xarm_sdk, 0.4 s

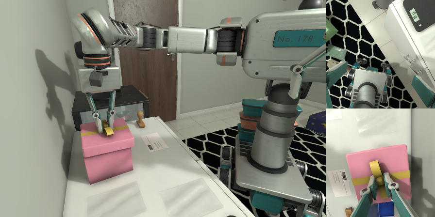R 579 -575 150, -2 -7 -100, 77 -64 3, 17. L 494 -29 264, 0 0 -100, 0 -100 0, 144. Camera 928 -241 386, -86 -35 -38, -37 93 -2
right.set_servo_cartesian([579.1, -575.5, 149.7, 178.4, 3.6, 50.3])
right.set_gripper_position(100)
left.set_servo_cartesian([494.3, -28.7, 264.3, 179.9, 0.0, 0.2])
left.set_gripper_position(850)

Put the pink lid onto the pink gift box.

right.set_servo_cartesian([580.0, -590.3, 140.4, 180.5, 1.2, 50.5])
right.set_gripper_position(83)
left.set_servo_cartesian([494.5, -29.1, 264.0, 179.9, 0.0, 0.2])
